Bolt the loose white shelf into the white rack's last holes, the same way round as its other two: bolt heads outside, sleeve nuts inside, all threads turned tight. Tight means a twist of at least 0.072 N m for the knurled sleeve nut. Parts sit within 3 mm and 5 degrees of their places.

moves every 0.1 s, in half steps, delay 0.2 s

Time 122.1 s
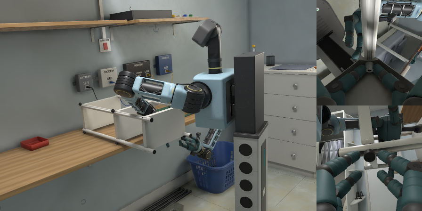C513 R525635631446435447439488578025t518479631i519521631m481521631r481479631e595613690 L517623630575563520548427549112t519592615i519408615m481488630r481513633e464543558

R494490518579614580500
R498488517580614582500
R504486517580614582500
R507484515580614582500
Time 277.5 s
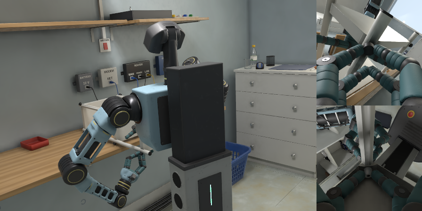C513 R471623586483572432557563553112t519408615i519592615m481510631r481485630e543541637 L467632580549432555577563510011t519512630i519486631m481495627r481505627e411612510

hold
L499496498513482513500i500538474m500527481r500473480
L496494498525466524500
L496494498525466524500
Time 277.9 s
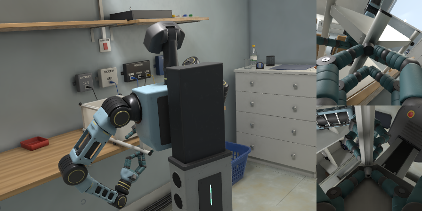C513 R471623586483572432557563553112t519408615i519592615m481510631r481485630e543541637 L467632580548432555576564512010t518512630i519486631m481495627r481505627e411612510

L499496498
Lt500475486i500539473m500527480r500472479
L502498499503496503500
hold
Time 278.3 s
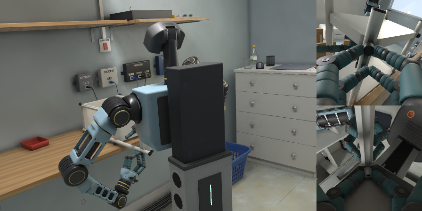C513 R471623586483572432557563553112t519408615i519592615m481510631r481485630e543541637 L466632580547431554566569530010t518512630i519486631m481495627r481505627e412612509

hold
Rt500516511i500476514m500501500r500498501 L503500500t500481490i500531482m500521486r500478486
Rt500538516i500462516m500501500 Lt500493497i500512495m500508496r500492496
Rm500499500 Lt500501500i500499500m500499500r500501500
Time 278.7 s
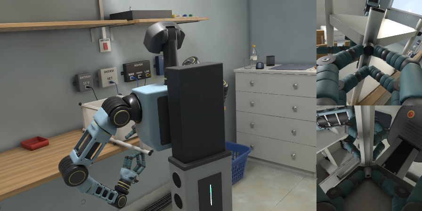C513 R471623586483572432557563553112t519411617i519589618m481511631r481485631e543541637 L466632580547431554566569531011t519512630i519486631m481495627r481505627e412612508

R503498500t500523506m500499500 Lt500503500i500497500m500497500r500503500
Rt500515501i500486501 Lt500505500i500496500m500495500r500505500
Rt500513500i500487500 Lt500509501i500493500m500490502r500511502
Rt500512500i500488500 Lt500507501i500493500m500488503r500512503
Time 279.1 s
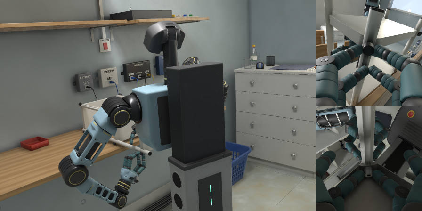C513 R471623586483572432557563552095t519445631i519556631m481512632r481484631e543541637 L466632580547431554565569531016t519515630i519483631m481492628r481507628e412613509

Rt500512500i500488500 Li500497500m500490503r500511503
Rt500512500i500488500 Lm500493502
Rt500512500i500488500 Lm500496501r500504501
Rt500512500i500488500 Lr500503500
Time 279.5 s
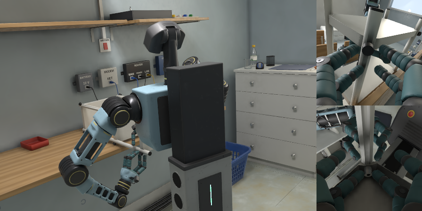C513 R472623586483572432557563552061t519463631i519541631m481512632r481484631e543541637 L467632580547431554565569531029t519522631i519477631m481480631r481520631e412613509

Rt500512500i500488500
Rt500512500i500488500 Lm500499500
Rt500505500i500488500
Rt500505500i500495500
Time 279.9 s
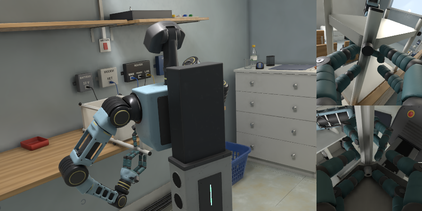C513 R472623586483572432557563552033t519478631i519527631m481512632r481484631e543541637 L467632580547431554565569531029t519523631i519477631m481478631r481522631e412613509

Ri500494500
Rm500506500r500499500
R503498500 L499502496
R504496502 L496506493
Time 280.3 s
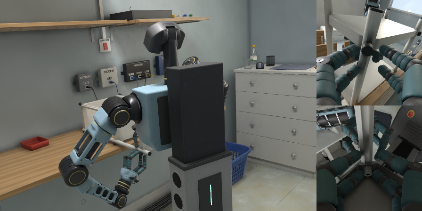C513 R472623586483572432557563552022t519482631i519520631m481512632r481484631e543541637 L467632580547431555565569531029t519523631i519477631m481478631r481523631e412613509

R507492505 L491512489
R508488509 L487518485
R511482514501502502500 L481528480
R512478518 L478532477
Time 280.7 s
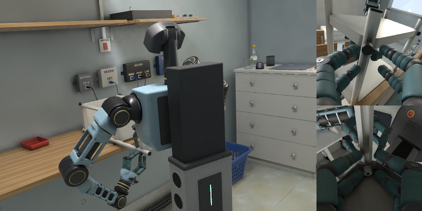C513 R472622586483572432557563552019t519482631i519518631m481518632r481483631e544540637 L466633579547431554565569531029t519523631i519477631m481478631r481523631e412613508

R511482514 L482526481
R506488508
L496506495
hold
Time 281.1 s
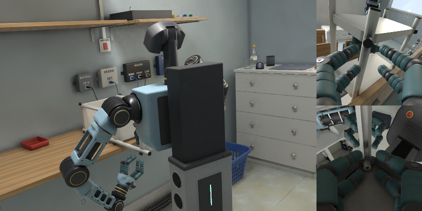C513 R474619589482572433557563552019t519482631i519518631m481518632r481483631e547539638 L462637576547431554565569531029t519523631i519477631m481478631r481523631e413613508

hold
hold
R509492511503500497500t500496500i500503500m500503500r500496500 L496490495494500508500
R516484523506502495500 L488480495487502516500
R527472542511502491500t500497500i500503500 L475464492474504529500
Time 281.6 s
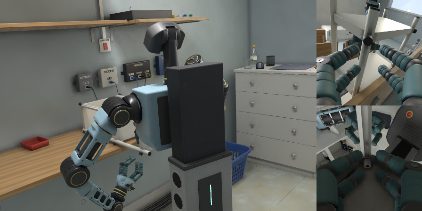C513 R473619589482572433557563552019t519482631i519518631m481518632r481483631e547538638 L462638576547431555565569531029t519523631i519477631m481478631r481523631e413613508

R536462553515502487500 L465450492466506538500
R540456565519502485500 L453434502461508547500
R543452568519502482500e540458485 L443420516462510554500
R542446567519502482500e542468489 L432406540467512558500
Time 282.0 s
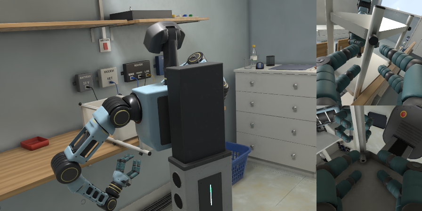C513 R478614597486577438561556555026t519479631i519521631m481521632r481479631e552533636 L457632575560450563552584518029t519523631i519477631m481478631r481523631e402599500

R538436565517502483500m500500499e543480493 L423396563474514560500
R529418554 L417390581484512557500
R520400546509502492500 L416388593495508553500
R511384535 L417386597502504550500
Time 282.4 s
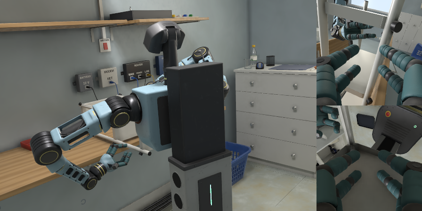C513 R483607606491583445566546559026t519479631i519521631m481521631r481479631e559528634 L448620582574477564528596502029t519523631i519477631m481478631r481523631e394576493

R507374531e522462477 L418386598509502549500
R506370526 L418382598515498550500
R503370523502498499500 L421380596518496550500
R500384516505488503500 L423374589522490555500
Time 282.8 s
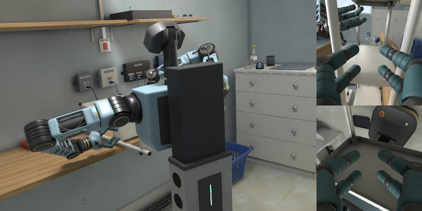C513 R485589612492585447568543560026t519479631i519521631m481521631r481479631e563523631 L435603597580498561500600502029t519523631i519477631m481478631r481523631e392570495

R495404507511474507500 L427370581524486558500
R488430495517456514500e473478483 L432364571525480562500
R483454486522442518500e465480482 L440362559526474567500
R481470480525434521500e462484485 L455366542525468568500
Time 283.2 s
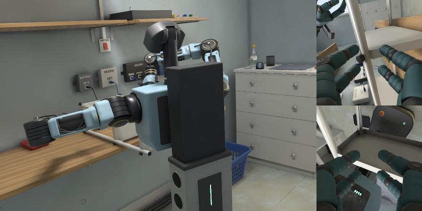C513 R485571614495587451560542568026t519479631i519521631m481521631r481479631e563519628 L422582612574516566467593514029t519523631i519477631m481478631r481523631e391568500

R478482477526428522500e461488488 L470376530520466566500
R478490477525426521500e461492490 L486400517516468557500
R475500479525426521500e460494492 L495424509511474545500
R472508484524426519500e458498493 L500454503507482528500
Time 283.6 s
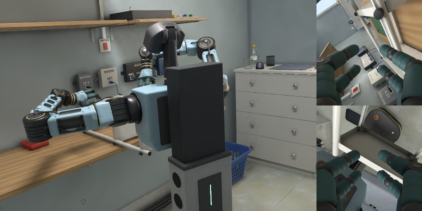C513 R481567612501593463526536590026t519479631i519521631m481521631r481479631e557516626 L415564619554530578435574516029t519523631i519477631m481478631r481523631e390563501

R470516488522428518500 L501476502
R472520494520436515500
R477520498515448511500
R486514499511466507500
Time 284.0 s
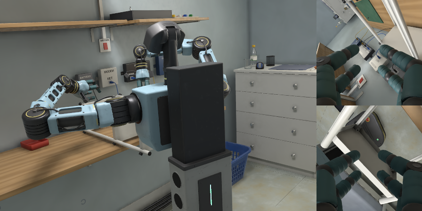C513 R477569610504597474491526596026t519479631i519521631m481521631r481479631e551516625 L415558619544534583426566513029t519523631i519477631m481478631r481523631e390562500

hold
hold
hold
hold
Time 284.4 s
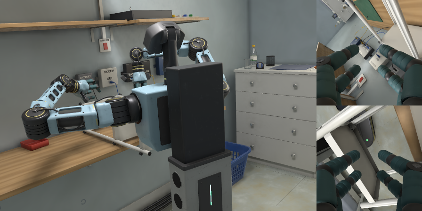C513 R474571610505598481472520594026t519479631i519521631m481521631r481479631e548517625 L415558619544534583425565513029t519523631i519477631m481478631r481523631e390562500

Lt500510500i500490500m500504500r500496500
Lt500527500i500480501
Lt500528501i500480501r500496500
Lt500529498i500480499
